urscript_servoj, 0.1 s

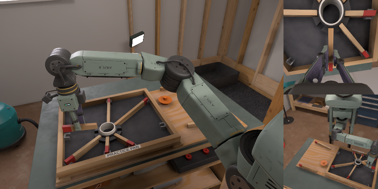R joints 10 113 -86 76 -68 99 4, 721 290 85, 0 0 -100, -90 44 0, 11. Torso joints 578. Base. Camera 157 365 545, 71 -45 -55, -55 -83 -3
servoj([0.1825, 1.9747, -1.5008, 1.3201, -1.1912, 1.7286, 0.0690])
rq_move(232)
set_torso([0.578])
set_base([0.000, 0.000, 0.0000])

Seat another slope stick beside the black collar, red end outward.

servoj([0.1834, 1.9721, -1.5022, 1.3230, -1.1925, 1.7260, 0.0694])
rq_move(255)
